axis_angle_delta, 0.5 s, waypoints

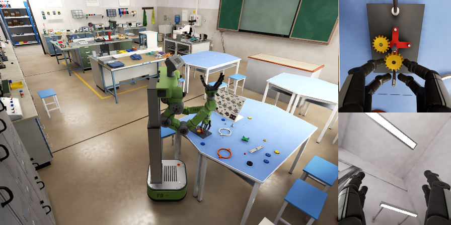R 325 -240 763, -9 -8 99, -99 -8 -9, 126, tips 18 -74 147, 18 74 147, -18 74 147, -18 -74 147. L 401 75 67, -2 0 -100, 78 62 -2, 37, tips 18 25 147, 18 -29 147, -18 -15 144, -18 15 144. Base. Camera 9 -1520 1233, 1 86 -51, 100 -1 0

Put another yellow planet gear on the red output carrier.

right position: 0.0 0.0 0.0; thumb: 0.0 0.0 0.0; index: 0.0 0.0 0.0; middle: 0.0 0.0 0.0; ring: 0.0 0.0 0.0
left position: 0.1 0.0 -0.8; rotation: -0.26 -0.62 0.74 0.3; gripper: 2.3; thumb: 0.0 -0.8 -0.2; index: 0.0 1.2 -0.2; middle: 0.0 0.0 0.0; ring: 0.0 0.0 0.0
base: 0.0 0.0 0.0
